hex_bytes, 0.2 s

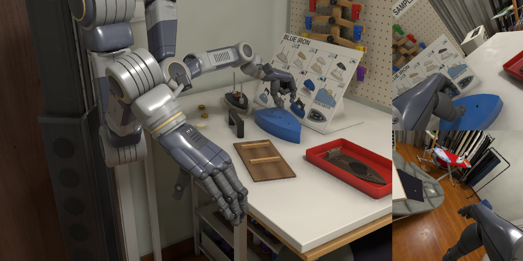R 4 402 616, 0 100 0, 88 0 -48, 96, tips 15 -12 123, 21 106 124, 4 106 125, -13 107 122, -28 104 102. L 270 509 1350, 23 97 6, -88 23 -41, 16, tips 15 -25 125, 15 -69 125, 7 -43 74, -10 -40 66, -21 -39 60. Base. Camera 1441, -2 41 91, 100 4 0

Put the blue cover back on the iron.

80080080080080080000080080080080080080080080080080080080080080080080782E8C67D37C58B6D5F800800800800800800800800800800800800800800800800800800
